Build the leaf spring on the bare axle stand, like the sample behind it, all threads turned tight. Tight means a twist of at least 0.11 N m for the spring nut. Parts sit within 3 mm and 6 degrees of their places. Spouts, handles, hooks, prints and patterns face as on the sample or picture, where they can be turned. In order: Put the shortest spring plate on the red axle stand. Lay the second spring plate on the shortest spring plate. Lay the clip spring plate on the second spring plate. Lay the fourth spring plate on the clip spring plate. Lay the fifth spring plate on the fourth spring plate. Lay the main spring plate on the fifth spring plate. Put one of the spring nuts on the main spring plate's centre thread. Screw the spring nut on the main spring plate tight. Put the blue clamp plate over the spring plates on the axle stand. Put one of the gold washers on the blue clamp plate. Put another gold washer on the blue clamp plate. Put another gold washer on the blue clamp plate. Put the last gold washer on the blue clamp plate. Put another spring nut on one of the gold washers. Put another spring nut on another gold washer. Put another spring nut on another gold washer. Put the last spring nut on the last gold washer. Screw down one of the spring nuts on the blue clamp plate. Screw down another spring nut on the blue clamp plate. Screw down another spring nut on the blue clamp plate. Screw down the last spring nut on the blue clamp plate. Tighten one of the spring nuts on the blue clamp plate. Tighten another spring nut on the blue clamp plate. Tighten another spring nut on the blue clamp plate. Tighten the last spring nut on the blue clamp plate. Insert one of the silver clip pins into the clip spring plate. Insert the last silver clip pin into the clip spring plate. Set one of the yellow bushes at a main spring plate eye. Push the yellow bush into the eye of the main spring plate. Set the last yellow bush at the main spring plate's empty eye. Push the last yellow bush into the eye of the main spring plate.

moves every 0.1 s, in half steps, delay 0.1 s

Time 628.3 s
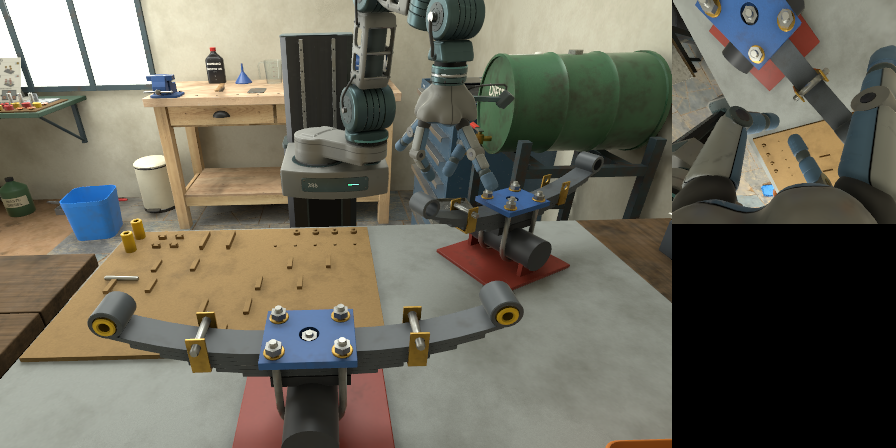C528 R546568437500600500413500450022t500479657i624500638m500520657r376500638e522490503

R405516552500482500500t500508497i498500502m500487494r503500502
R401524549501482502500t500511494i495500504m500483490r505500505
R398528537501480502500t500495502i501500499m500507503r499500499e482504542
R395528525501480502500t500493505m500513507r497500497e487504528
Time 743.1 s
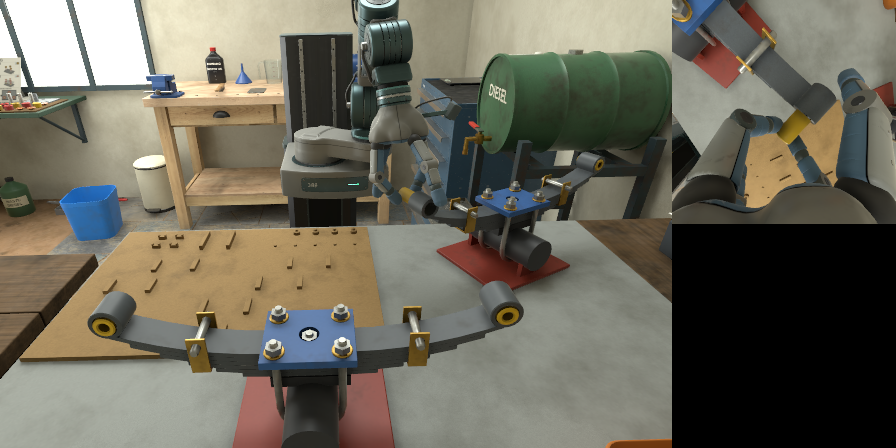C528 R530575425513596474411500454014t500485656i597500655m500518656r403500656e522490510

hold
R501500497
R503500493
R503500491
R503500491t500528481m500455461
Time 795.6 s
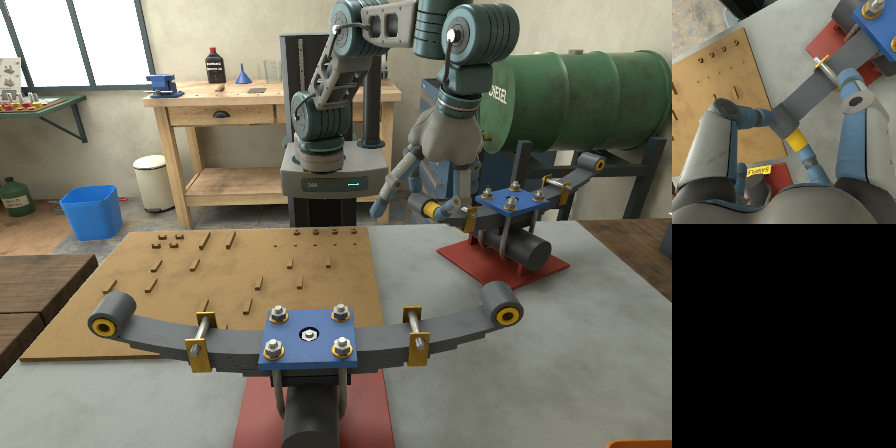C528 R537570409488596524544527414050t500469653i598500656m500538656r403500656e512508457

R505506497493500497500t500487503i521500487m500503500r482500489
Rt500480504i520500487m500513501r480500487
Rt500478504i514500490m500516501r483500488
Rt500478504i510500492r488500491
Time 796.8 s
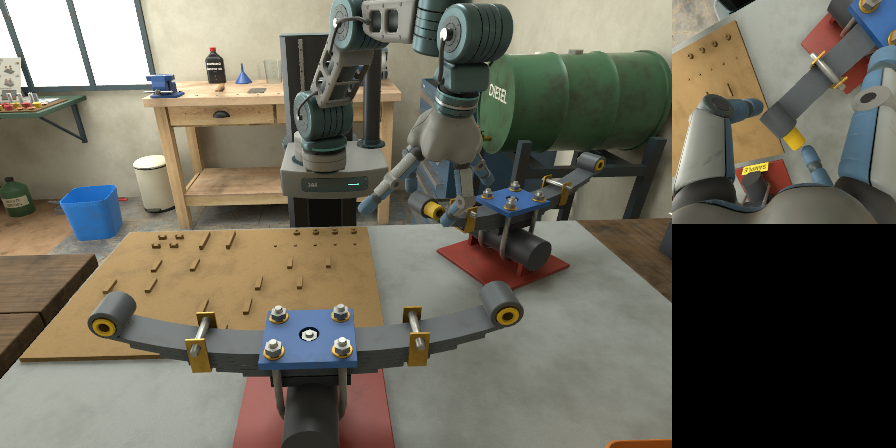C528 R538571408491598519543521412078t500452658i624500638m500549657r376500638e512505460

R496502505490506495500t500507498i499500501m500489498r501500501
R499500503493504497500t500502500i500500499m500498500r500500499
R500500500497500499500t500507499i499500501m500491499r501500501
Rt500498501i501500499m500503501r499500499
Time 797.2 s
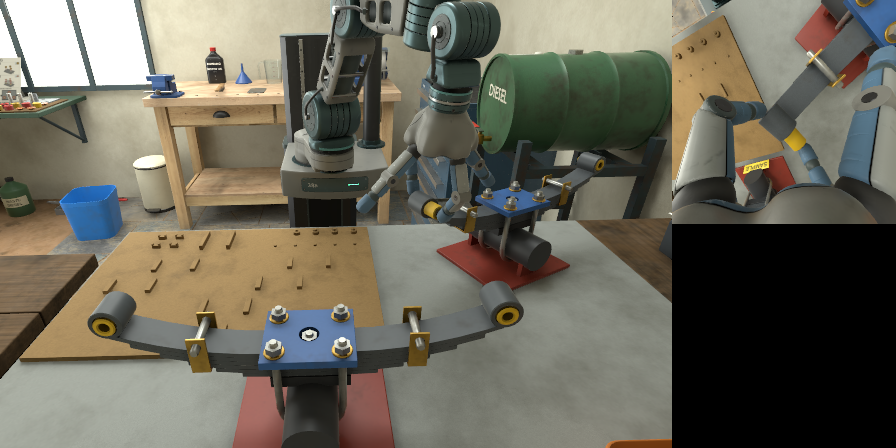C528 R538571409494599513541514410068t500456657i623500639m500543656r377500639e512500466

hold
Rt500499500m500497501
Rm500496500
hold
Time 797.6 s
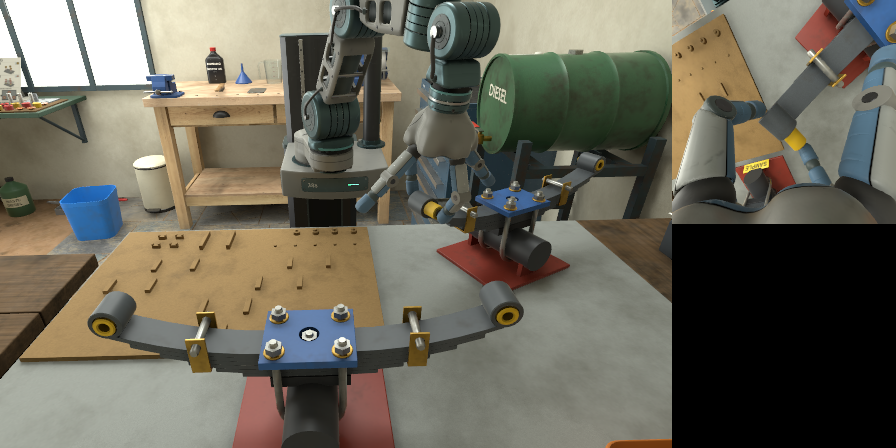C528 R538571409493599513541514410068t500455657i624500638m500543657r375500638e512500466

Rm500495500
hold
Rm500496500
Rt500502500i499500501m500497499r501500501
Rt500505499i497500503m500493498r503500503
Ri495500504r505500504
Rt500506499i495500505m500492498r505500505
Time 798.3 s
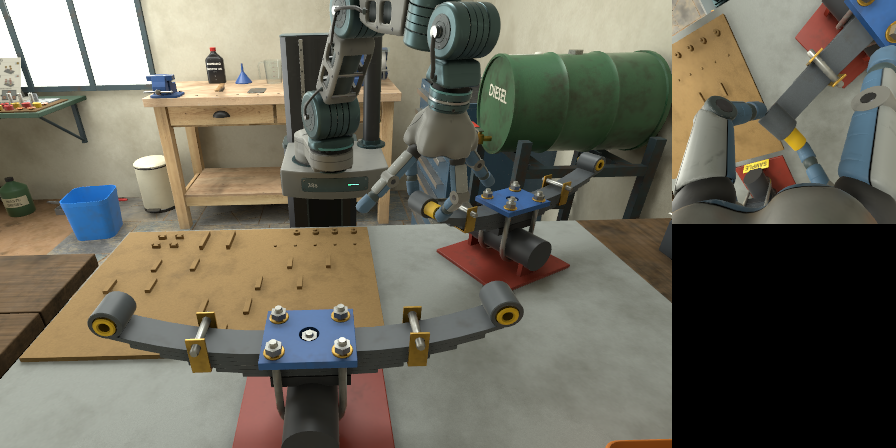C528 R538571409494599512541514410062t500457657i623500639m500538657r377500639e512500466

Rt500506499i494500505m500490497r506500505
Rt500507499i493500505m500489497r507500505
Rt500508498i494500505m500487496r507500505
Rt500509498i493500505m500486496r507500505
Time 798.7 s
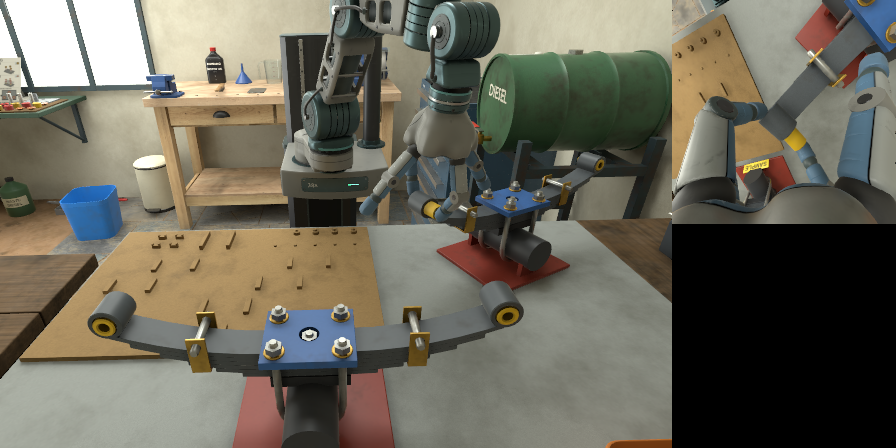C528 R538571409494599512541514410060t500458657i616500645m500537657r384500645e512500466

Rt500510497i493500505m500485495r507500505
Rm500484495r507500505
Ri494500504r507500505
Ri495500503r506500504
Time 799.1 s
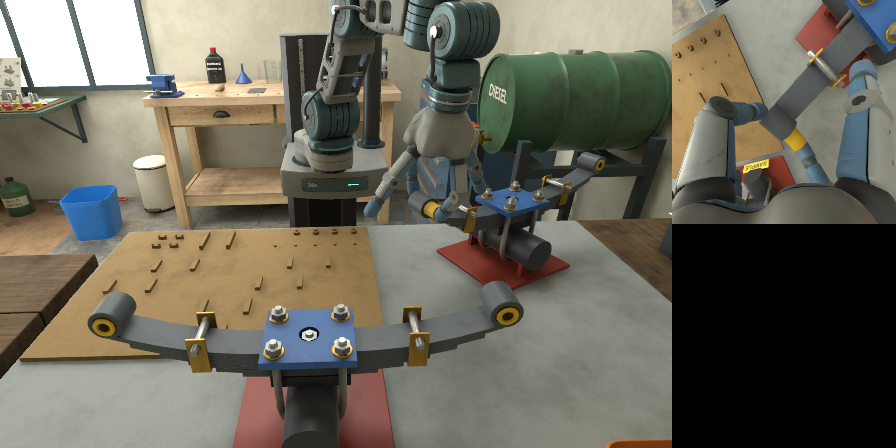C528 R538571409494599512541514410059t500458657i609500650m500537657r392500651e511500466

Rr503500502
Rr500500499
Ri497500501r499500499
Ri497500501r501500500
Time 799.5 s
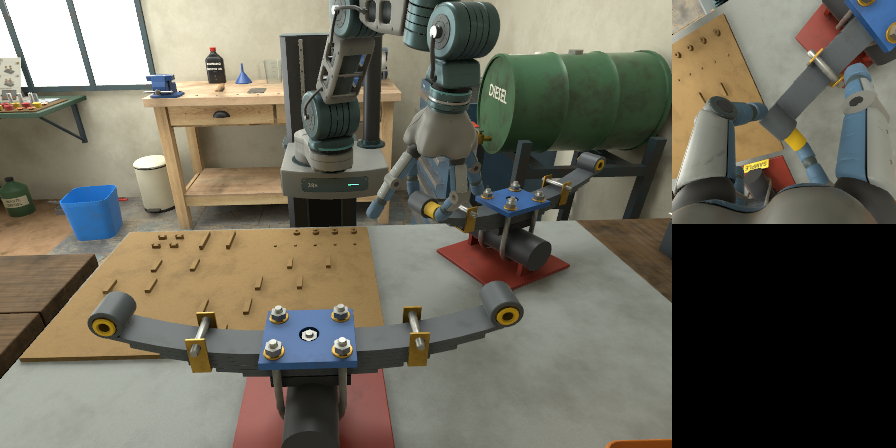C528 R538571409494599512541514410059t500458657i604500653m500537657r396500653e511500466

Ri497500502r504500502
Ri495500502r505500502
Rr505500502
Ri498500501r504500502
Ri498500501
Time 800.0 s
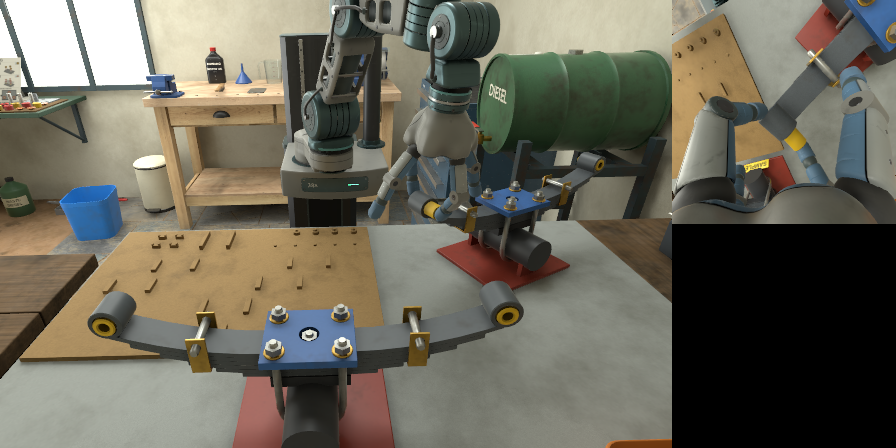C528 R538571409494599512541514410059t500458657i598500655m500537657r401500655e511500466

Rr502500501
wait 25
R500502500503498501500m500485495
R502502499507494503500
R503504501509494503500
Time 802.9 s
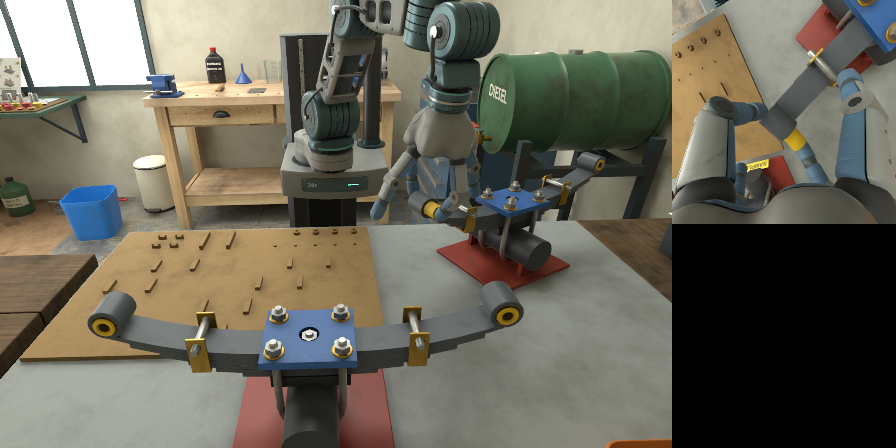C528 R538571409493599513542514410059t500458657i597500656m500536657r403500656e512500466

R503504501508494502500
R501504502506496501500t500511497m500486496
hold
R501502502
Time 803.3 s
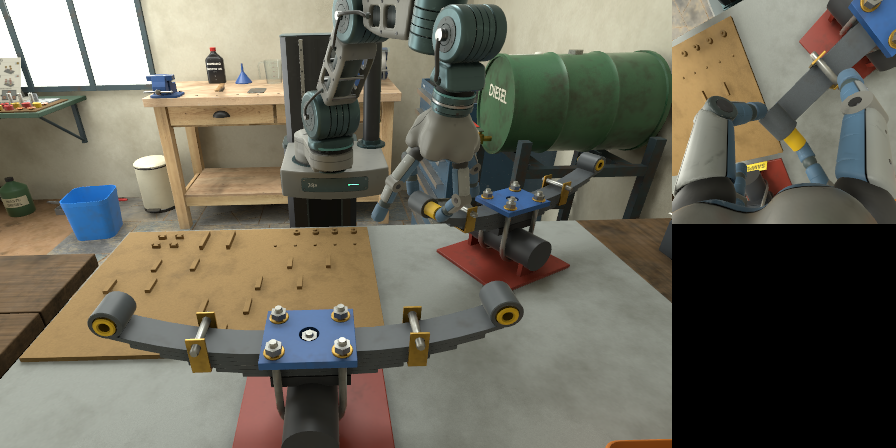C528 R538572409492598517544518412059t500457657i597500656m500536656r403500656e513502463

hold
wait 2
R500502504504498502500t500514496i502500499m500482494r498500499
R499502506t500523492i503500498m500470487r496500498
Rt500529489i502500499m500461481r497500499
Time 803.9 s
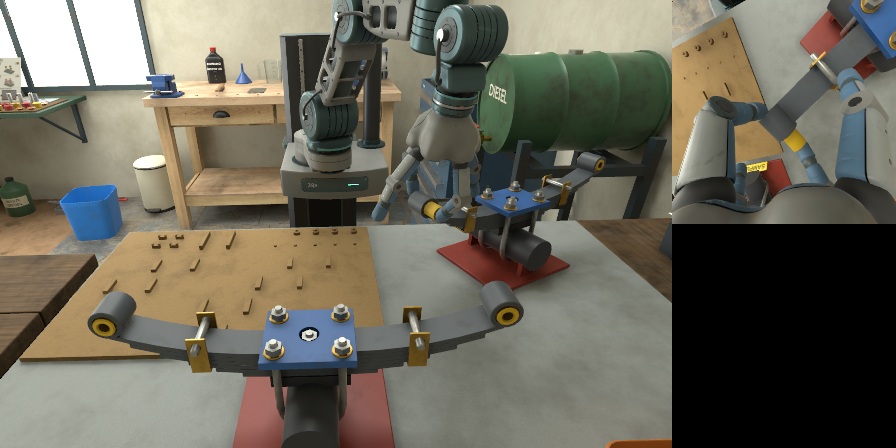C528 R538572409491598517545519413059t500458657i598500656m500536657r402500656e513503463

Rm500461480r499500500
Ri499500501r502500501
Ri498500501
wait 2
R499502503
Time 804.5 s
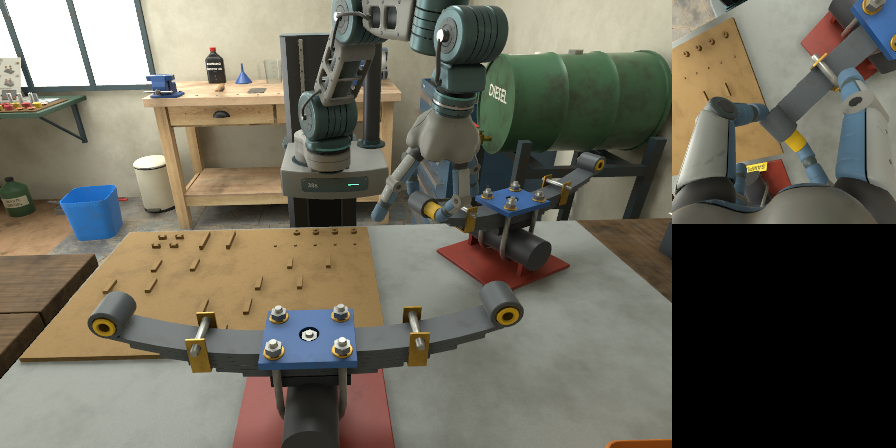C528 R538572409491598517545519413056t500460656i597500656m500536656r402500656e512503463

hold
R499502503
Rt500526489
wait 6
R498502504506500501500
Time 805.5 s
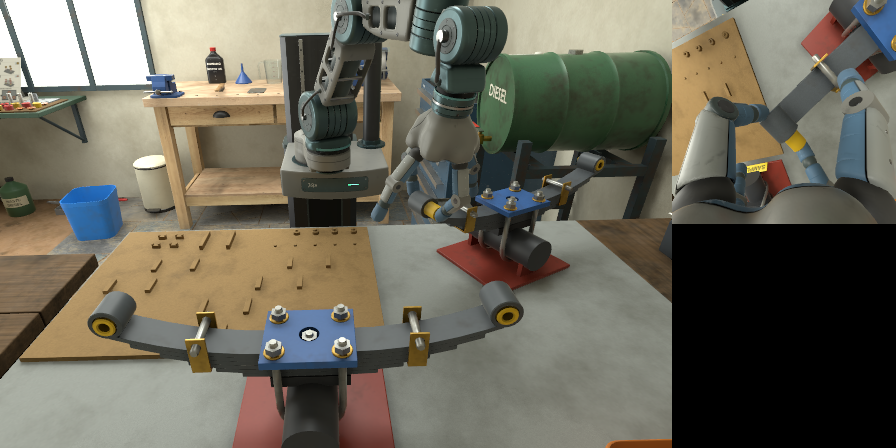C528 R538572410491598517545519413055t500461656i597500656m500535656r402500656e512502463

R497500507508500505500
R497500507508500505500
R494500509508500505500t500524490
hold
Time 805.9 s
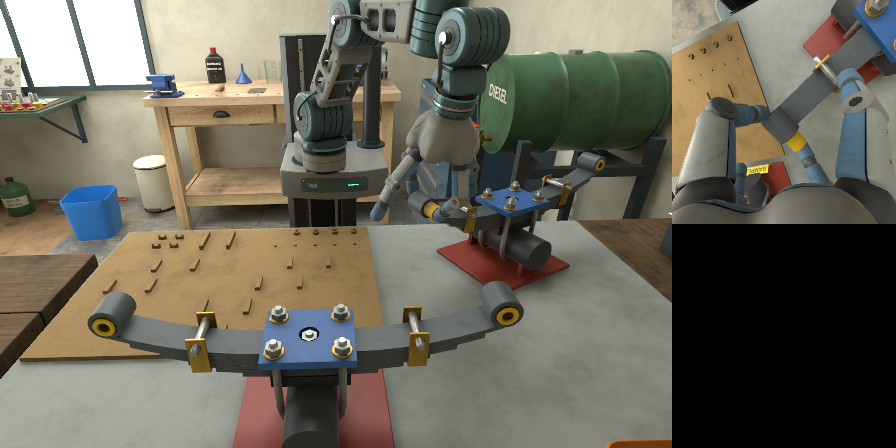C528 R537572410490597520545522413053t500462656i597500656m500535656r402500656e511504462

hold
R495500508506500501500
hold
R497500507t500522491
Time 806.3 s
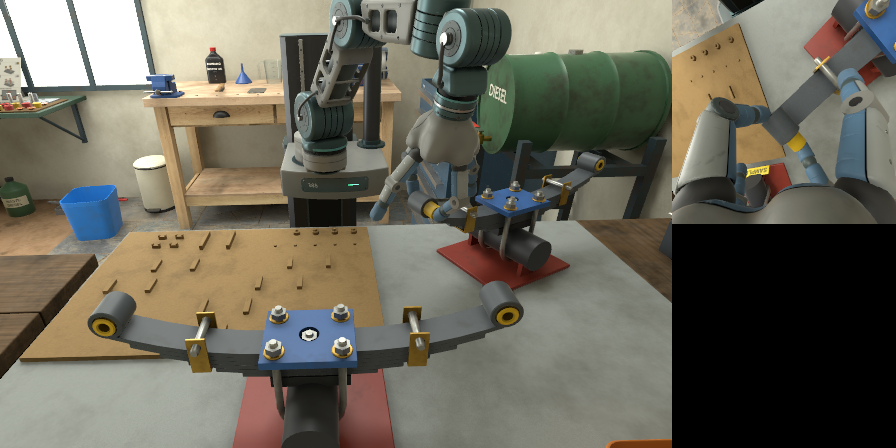C528 R537572410489597521544523414052t500463655i597500656m500535656r402500656e512504461

hold
hold
hold
R495500508507500503500t500524490m500459478
R495500508508500505500t500526488m500457475
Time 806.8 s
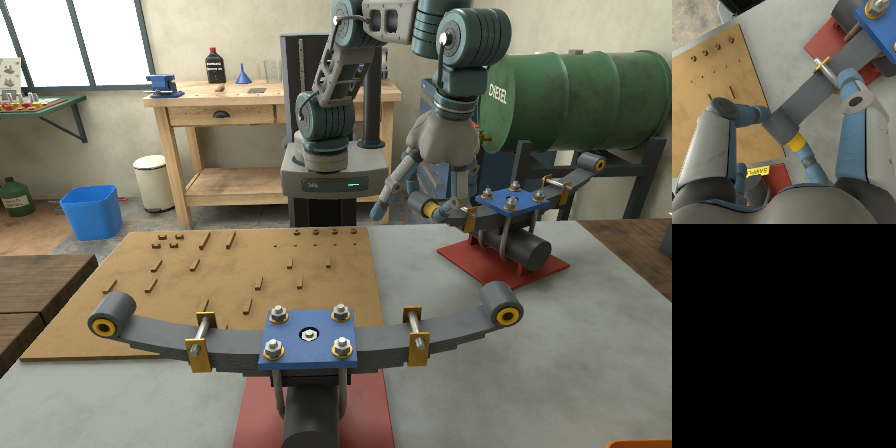C528 R537572410489597521544524413052t500464655i597500656m500534656r402500656e512504461

Rt500527488m500456475
hold
Rm500456475
hold
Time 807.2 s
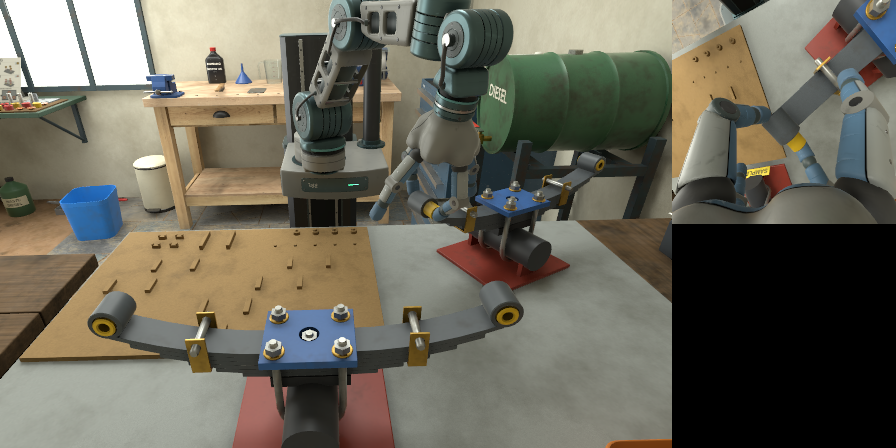C528 R537572411489597522544525414050t500464655i597500656m500534656r402500656e511505460

hold
hold
hold
R495498508507500503500t500528486m500456472
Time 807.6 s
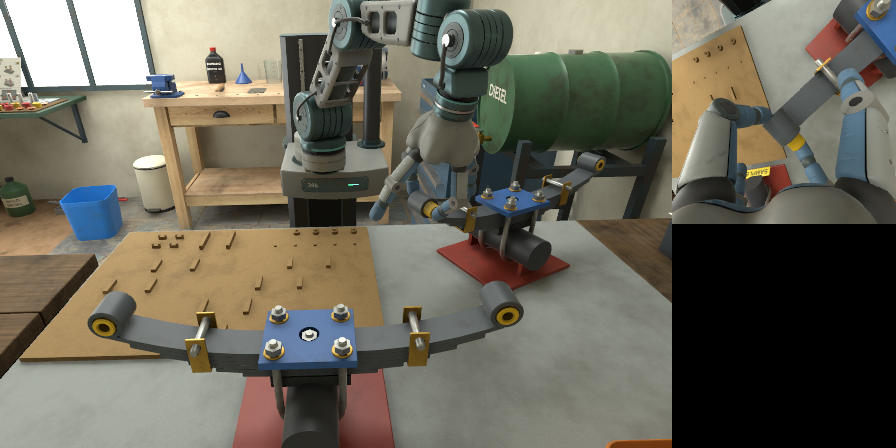C528 R537572411488597522544525414048t500465655i597500656m500532656r402500656e511505460

Rt500529486m500454472
hold
R498498504t500528486
Rm500459473
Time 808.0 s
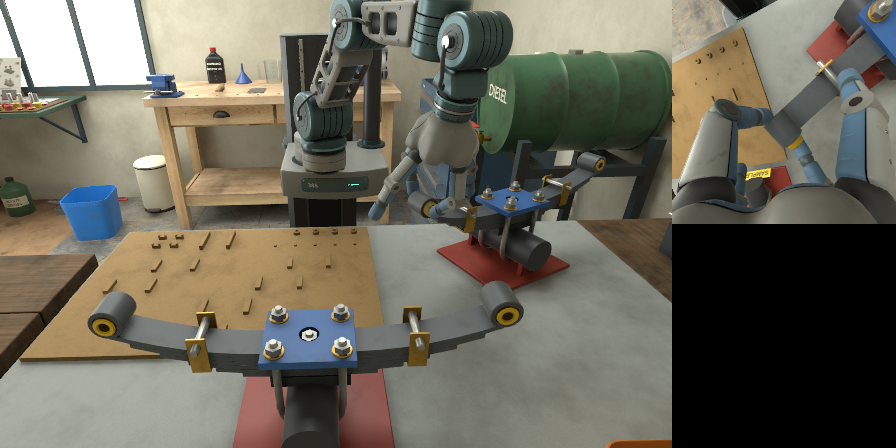C528 R537572411488596523544526414040t500468655i597500656m500528655r402500656e511505460

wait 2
Rt500527486
hold
R498496504504500502500
hold
R498498504506500501500
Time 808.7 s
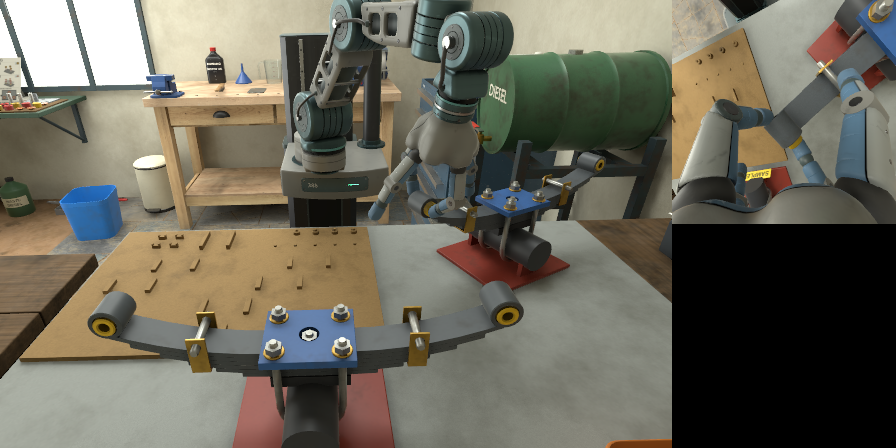C528 R537572411488596524544527414039t500469655i597500656m500527655r402500656e511505460

hold
Rm500460474
hold
hold
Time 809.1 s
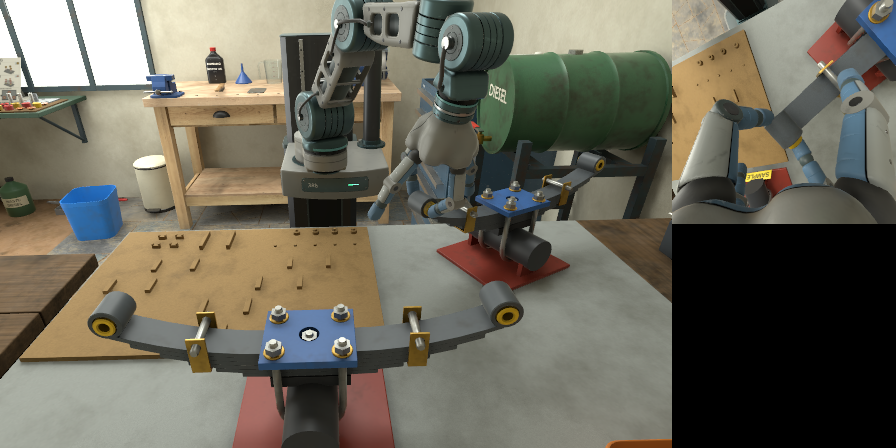C528 R537572412488596525544528414039t500469655i597500656m500527655r402500656e512505460

R499496503507500503500
R499496503510500505500
R498496504512500507500
R498496504510500505500
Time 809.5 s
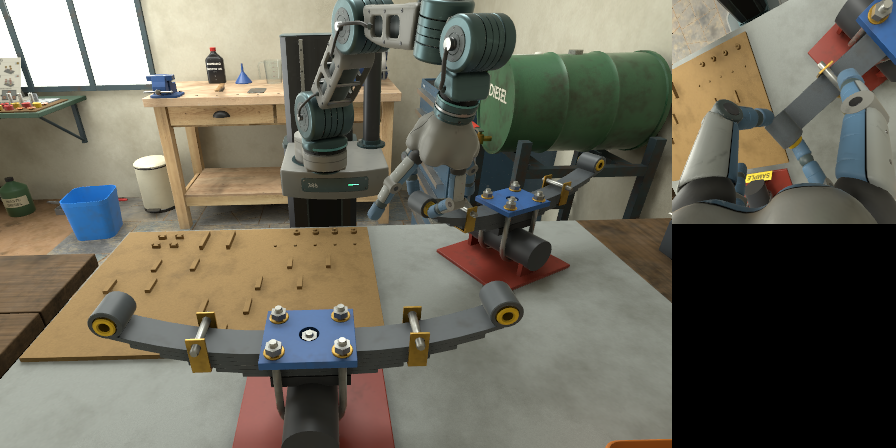C528 R537572412486595528543531415039t500469655i597500656m500527655r402500656e513508458

hold
R498498504507500503500
hold
hold
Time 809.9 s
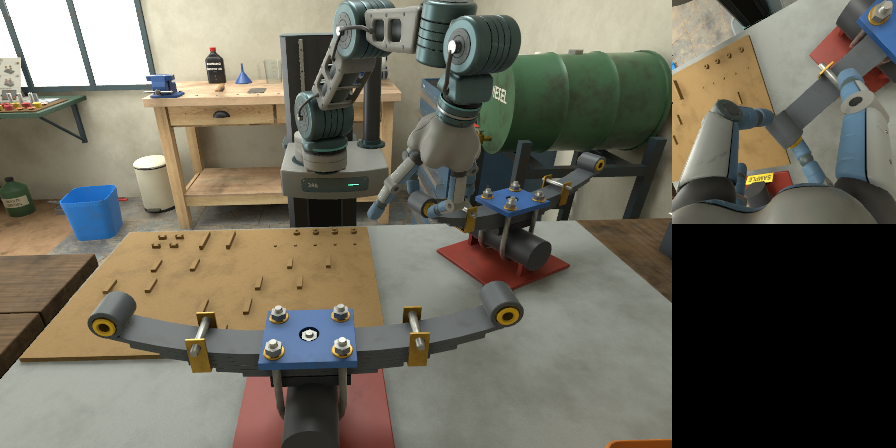C528 R537572412486595529543533416038t500469655i597500656m500526654r402500656e513508457

hold
R499496506508500505500
R499494506
R498494504509500503500
R498494504509500503500
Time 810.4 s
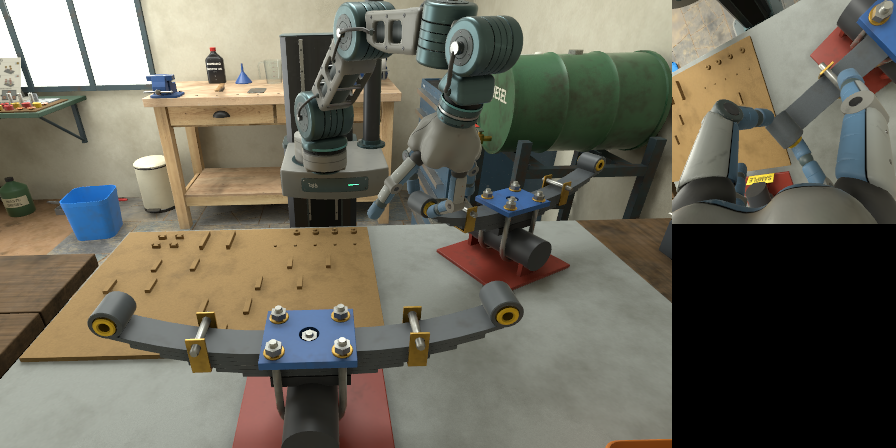C528 R537572412485594530542534416038t500469655i597500656m500526655r402500656e513509456

R498494504508500505500t500528485m500458472
Rt500526487m500457471
Rt500524488m500456470
Rt500518491m500454467
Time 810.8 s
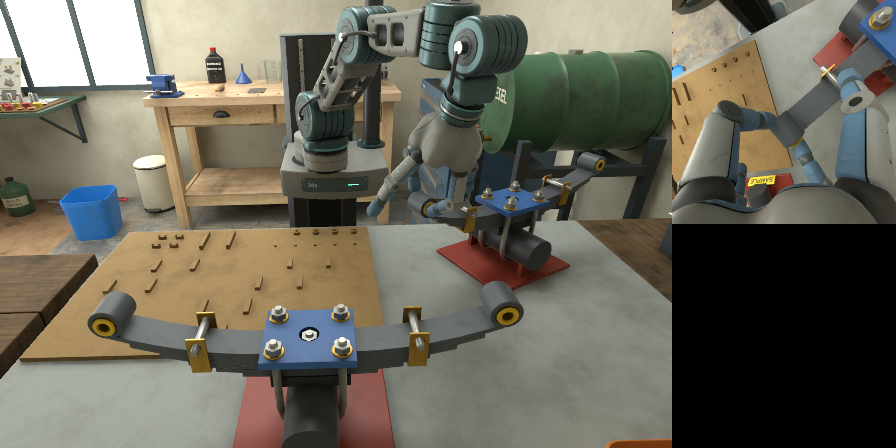C528 R536571412483593533542537417031t500478650i597500656m500529656r402500656e514511455

R500504504
hold
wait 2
R500500500500500500500
hold
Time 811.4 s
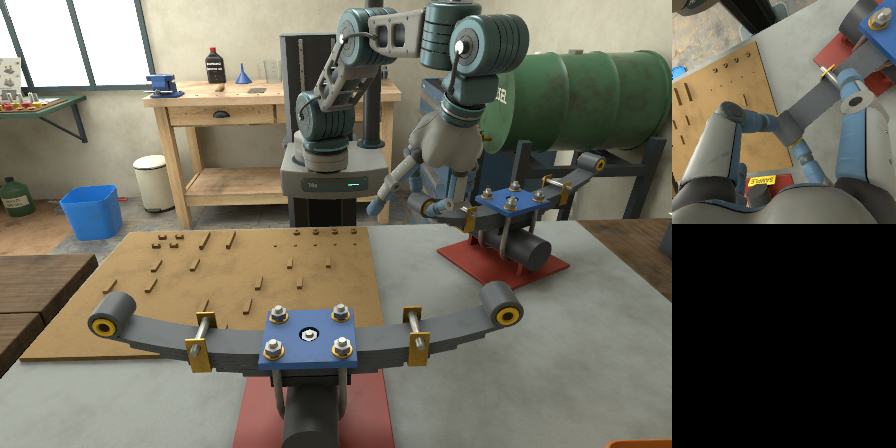C528 R536571412483593534542538418031t500478651i597500656m500528656r402500656e515511454

Rt500519490
R499500503
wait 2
R500500504
R500502507498500501500
hold
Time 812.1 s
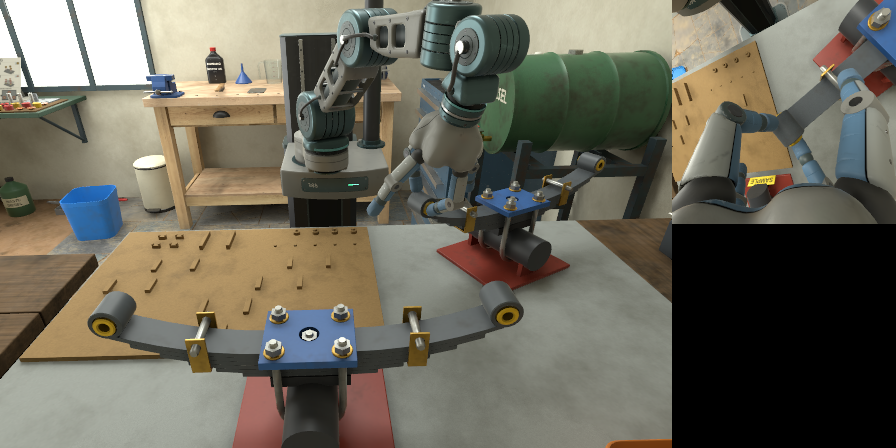C528 R536571412483593534542538418031t500478651i597500656m500528656r402500656e515511454

hold
hold
hold
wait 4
R500502504496502498500
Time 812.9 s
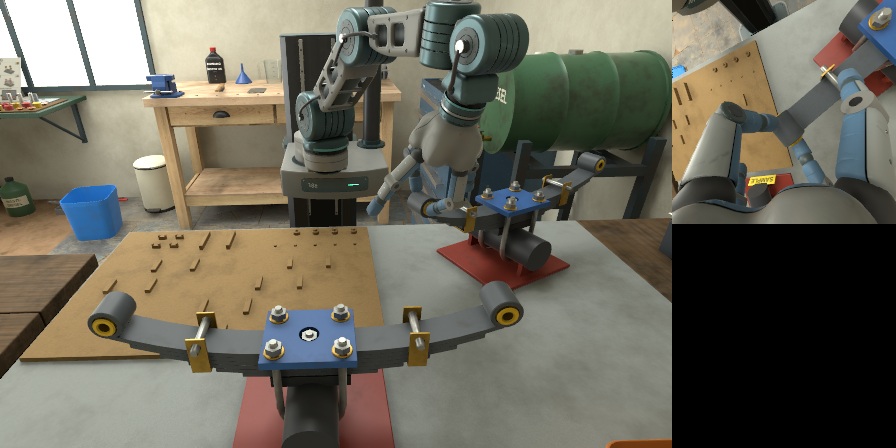C528 R536571412483593533542538417031t500478651i597500656m500528656r402500656e515511455

R501500502492502498500t500514493i504500498m500461474r496500498
R503498501491502497500t500499501i515500492m500483491r486500492
R503498498490502495500t500484506i519500488m500507500r479500487
Rt500480507m500514501r481500488
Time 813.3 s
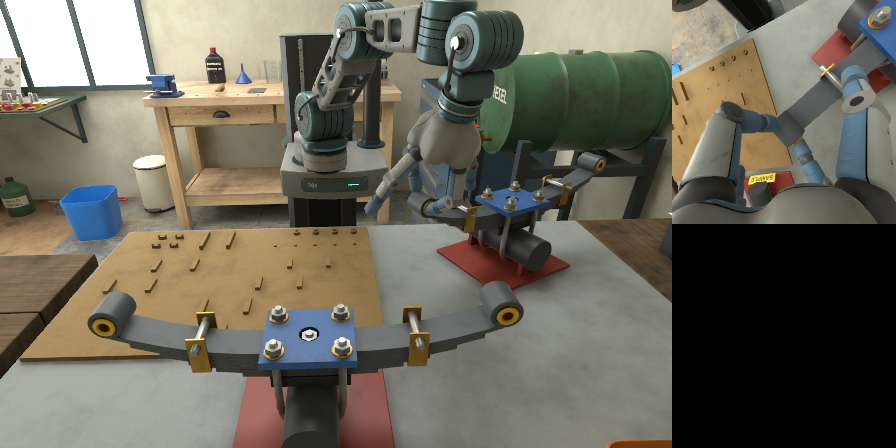C528 R536570412486594530542533416033t500477651i609500650m500529657r392500650e513508457

Rt500477507i512500491m500516501r486500490
Rt500488503i510500492r491500492
Rt500498500m500504500
Ri505500496
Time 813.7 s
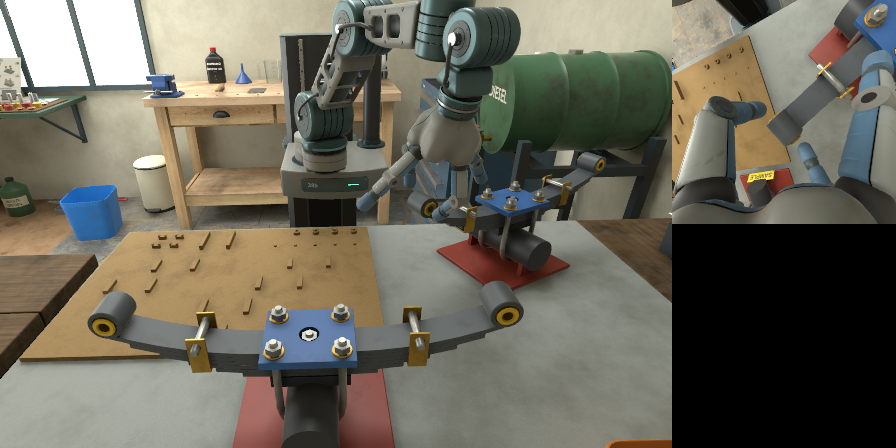C528 R537570412486595528542531415068t500456658i621500641m500543657r378500640e513507458

Rm500498500
hold
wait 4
R501498497
hold
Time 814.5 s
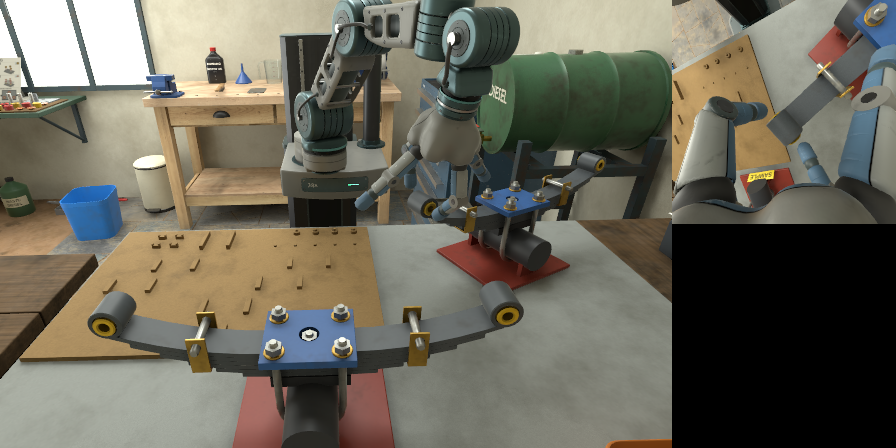C528 R537570412486595527542531415064t500458657i624500638m500541657r376500638e513507458

hold
hold
R499506503t500504500m500496500
R499510506501500502500
Rt500500501m500499500
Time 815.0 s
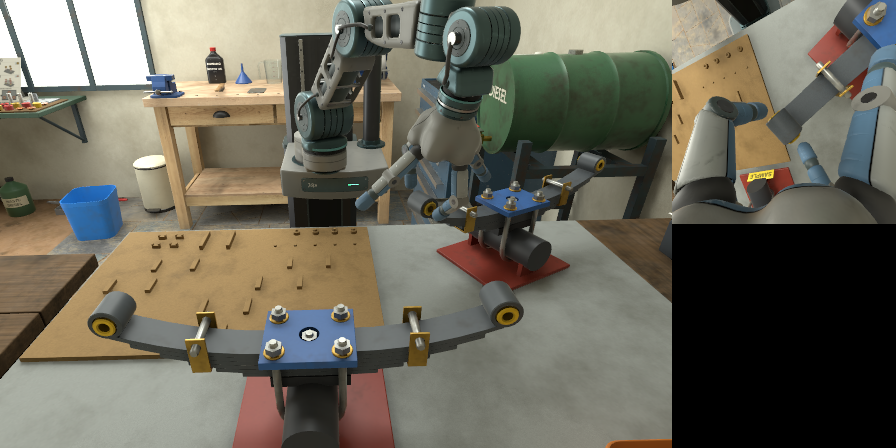C528 R537571411486595527542531415063t500459657i624500638m500541657r376500638e513507458

R498502501t500506498i498500501m500490497r501500501
Rt500501500i499500500m500499500r500500499
Rt500506498i498500502m500491497r501500501
Rt500502501i501500499m500498501r499500499
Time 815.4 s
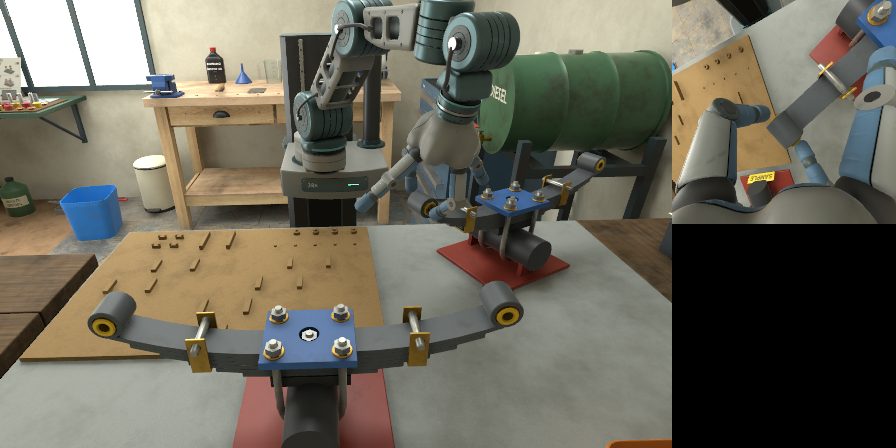C528 R537572412486595528542531415051t500464656i623500639m500534656r377500639e512507458

Rt500503501
Rt500502501m500499502
Rt500504500m500498501
Rt500505500m500496500
Rm500501500
